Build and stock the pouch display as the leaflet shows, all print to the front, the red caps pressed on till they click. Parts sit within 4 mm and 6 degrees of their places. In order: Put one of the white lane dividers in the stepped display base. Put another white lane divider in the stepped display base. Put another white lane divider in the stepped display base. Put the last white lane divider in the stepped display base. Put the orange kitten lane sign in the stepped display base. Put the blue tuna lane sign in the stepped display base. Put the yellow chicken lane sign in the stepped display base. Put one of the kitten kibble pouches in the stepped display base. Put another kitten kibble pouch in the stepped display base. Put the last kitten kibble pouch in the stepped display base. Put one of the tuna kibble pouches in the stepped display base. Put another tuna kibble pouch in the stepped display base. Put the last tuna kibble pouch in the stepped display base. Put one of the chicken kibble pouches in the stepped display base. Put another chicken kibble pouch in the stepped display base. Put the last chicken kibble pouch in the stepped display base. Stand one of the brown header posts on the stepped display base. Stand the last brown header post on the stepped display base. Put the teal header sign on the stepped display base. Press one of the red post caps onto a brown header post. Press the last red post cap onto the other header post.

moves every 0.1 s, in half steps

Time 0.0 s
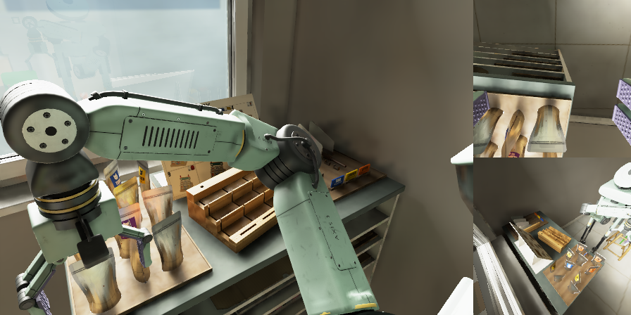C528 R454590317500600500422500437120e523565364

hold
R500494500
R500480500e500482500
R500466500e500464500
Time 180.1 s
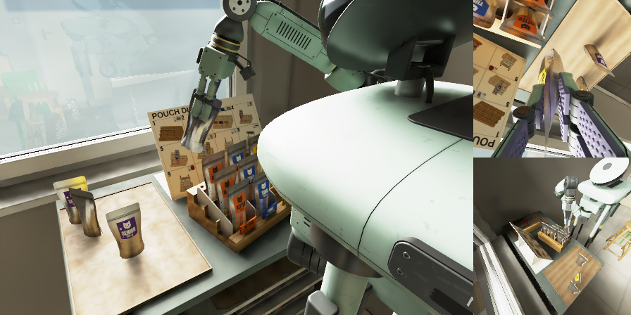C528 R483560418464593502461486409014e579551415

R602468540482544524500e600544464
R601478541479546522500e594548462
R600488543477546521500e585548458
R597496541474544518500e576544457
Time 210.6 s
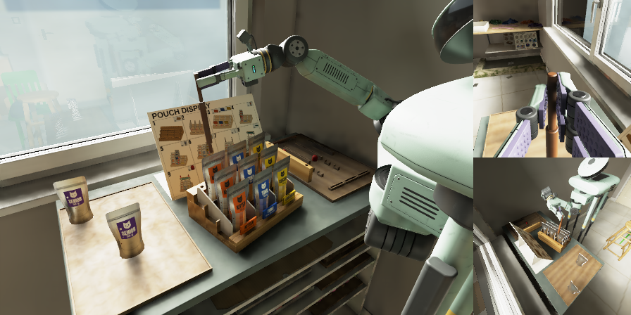C528 R479549430407521469469501595009e614578443

R486610495495514524500
R498602499495510516500
R503588500499504509500
R502566501500502503500
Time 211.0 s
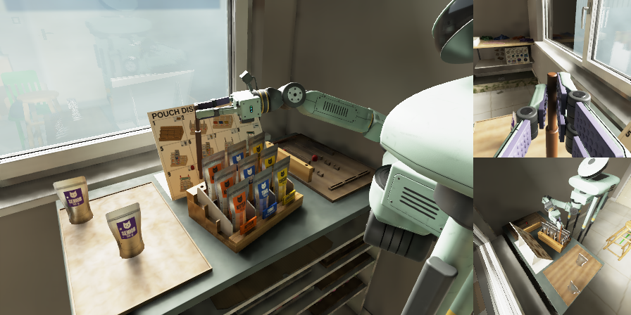C528 R478568429404509474474500597009e622592443

R500544500
R500522500
hold
hold
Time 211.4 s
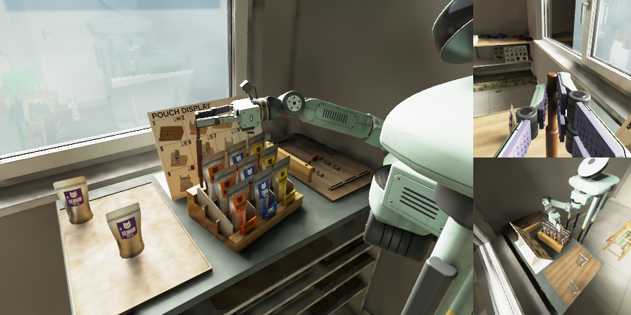C528 R478572429404510474474500597009e623595443

hold
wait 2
R500502503
R500506503
R500510503
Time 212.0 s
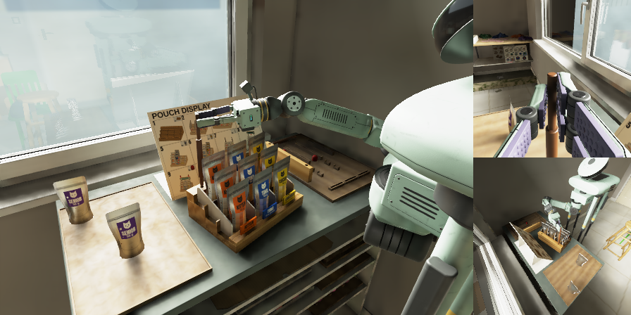C528 R478573430404510474474500597009e623596443

R500512500
R500512500
R500510500
R500512500
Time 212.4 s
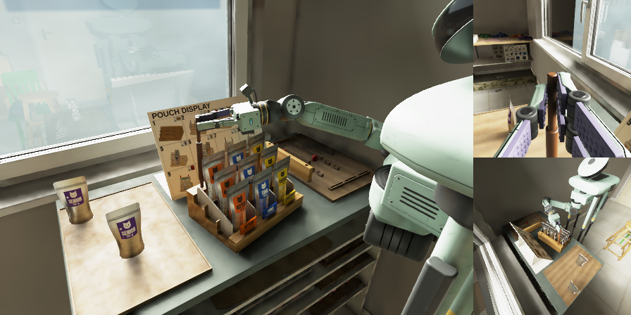C528 R478575430404510475474500597009e623597443

R500512500
R500512500
R500510500
R501510498
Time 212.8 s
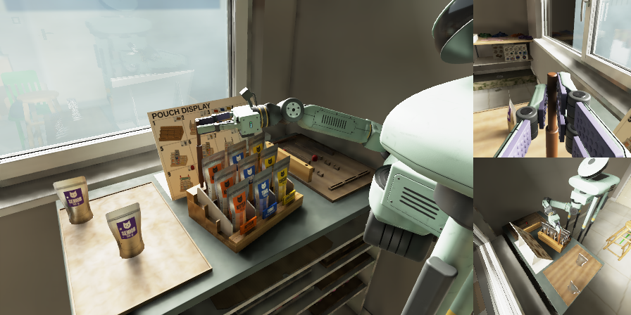C528 R478577430404510475474500597009e624599443

R501510498
R500512500
R500512500
R500512500
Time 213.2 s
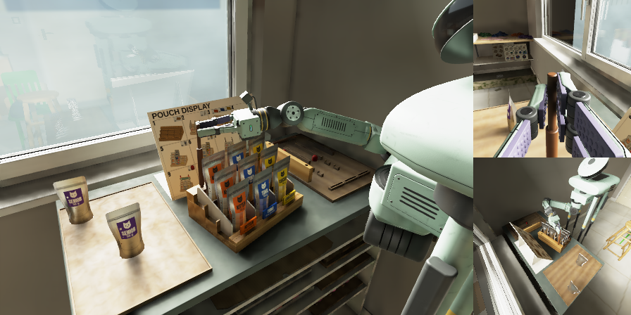C528 R479580430404510475474500597009e624600443

R500510500
R500510500
hold
R500502500
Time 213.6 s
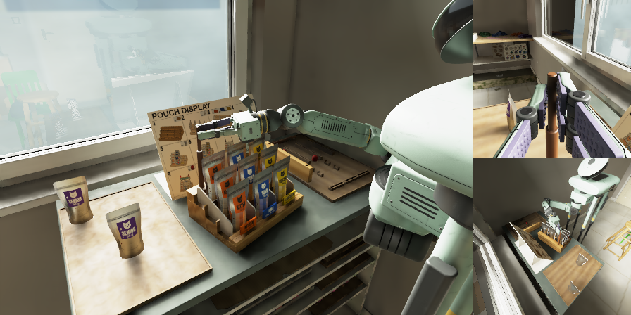C528 R479582430404510475474500597009e624601443

hold
hold
R500500500500500500521
hold
hold
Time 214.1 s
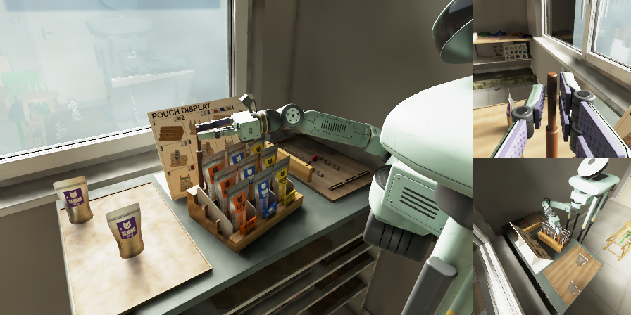C528 R479582430404510475474500597019e624601443

hold
hold
hold
R502496501
R506492502
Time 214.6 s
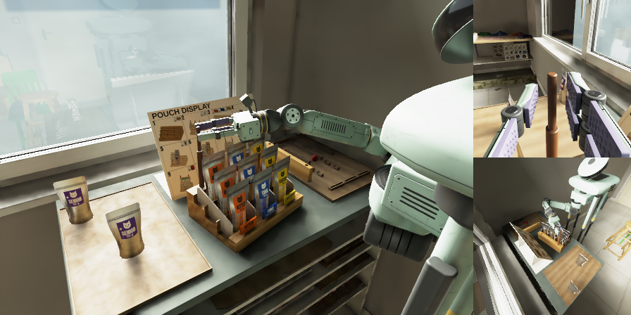C528 R479581430404510474474500597030e624601443

R516482505
R527470507
R521450505e509480494
R500426500e490452503
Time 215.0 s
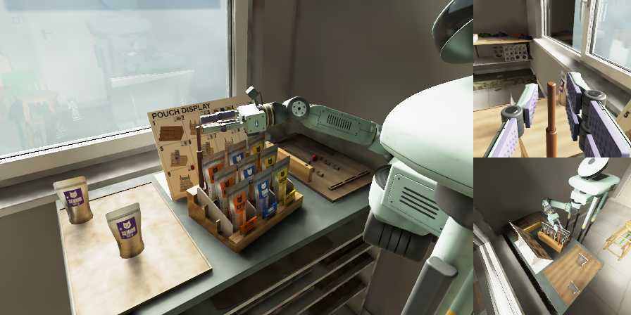C528 R483575431404510475475500597030e626600441

R482432494e477442508
R476462492
R481492496
hold
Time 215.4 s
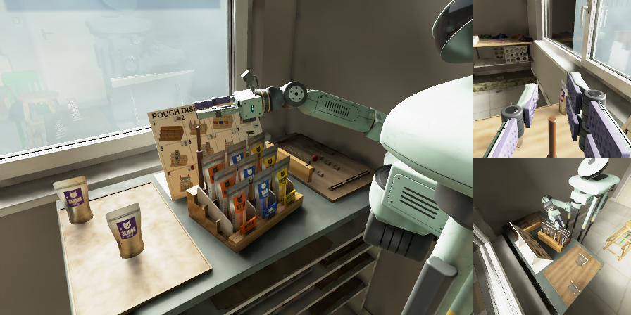C528 R479566430404510474474500597030e623592443

hold
hold
hold
B505495500
B513485500
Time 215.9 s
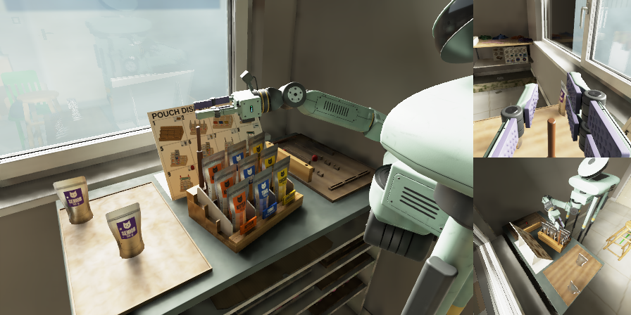C528 R479566430404510475474500597030e623592443

R500502503 B522475501
B526470501
B525471501
B519478500
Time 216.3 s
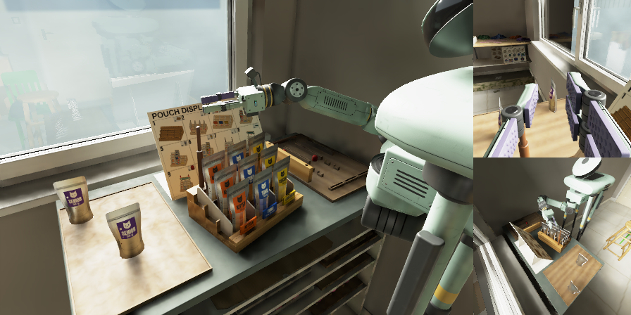C528 R482567444404510474474500597030e626592457

B509489500
hold
hold
hold
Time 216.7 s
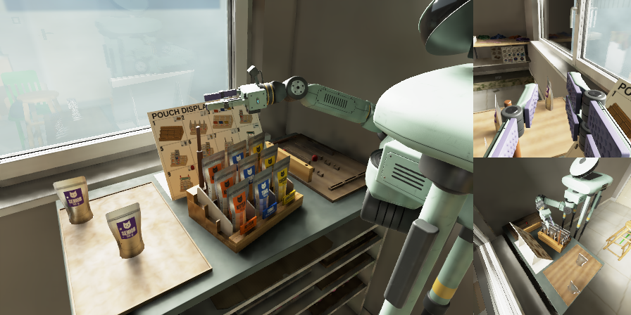C528 R483566447404510474474500597030e627592461

hold
hold
hold
R506494512500500500484
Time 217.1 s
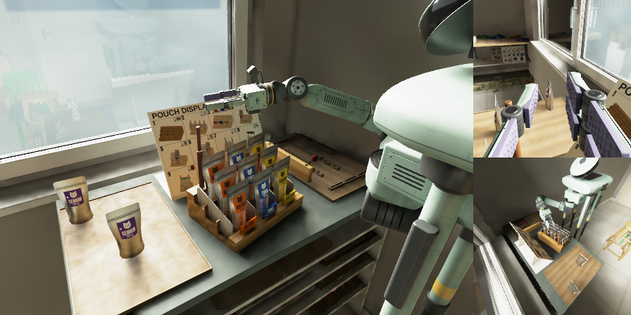C528 R484567447404510474474500597030e627592461

R514488528500500497500
R530486554501498491500
R542488578505494484500
R550494594508492476500
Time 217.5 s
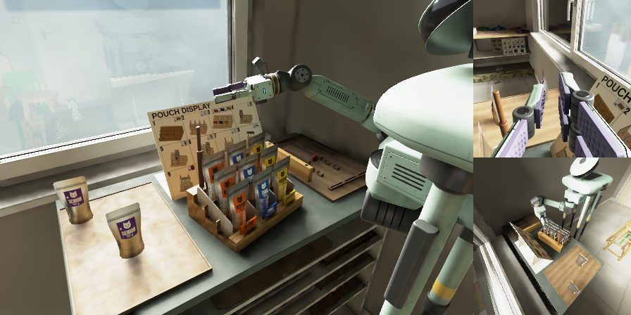C528 R490564460406518472472500596014e627595461

R555496602508492471500e484476505
R556498600510492470500e479458505
R556498603510490470500e472446504
R556502603510490470500
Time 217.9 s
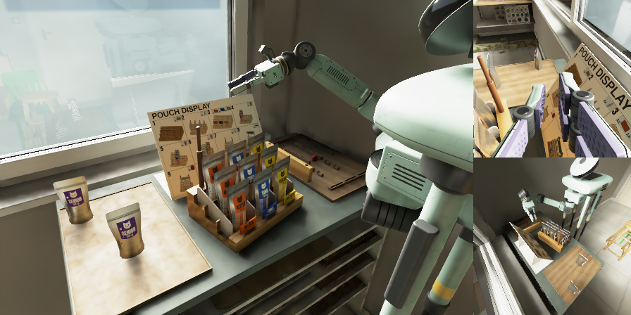C528 R501564481413538468466500594014e623588462

R555502604512492469500
R555504602514492471500
R556504603518492471500
R555508604523494475500e436442503
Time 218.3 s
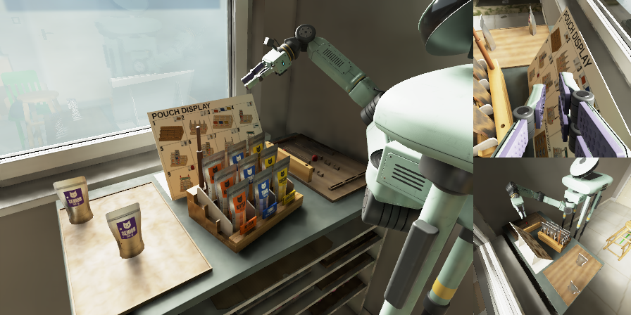C528 R511564499423555468461499592014e612578464

R555512604531494478500e438444500
R556518603540496479500e451454496
R555526602547498480500e462464497
R553536603548500478500e475476494
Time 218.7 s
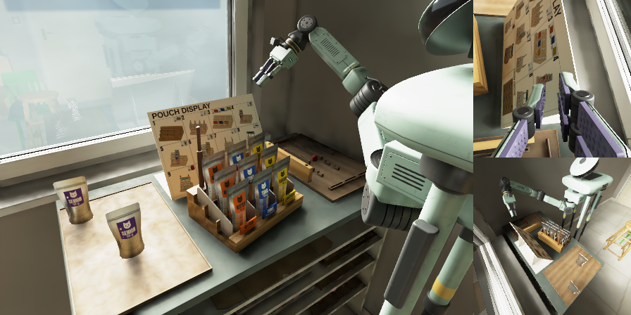C528 R524569523434573484456479587014e602569463

R551546597544500477500e482486497
R547564591536502472500e477496501
R542578578525502469500e475504504
R531596560519502467500e490516507
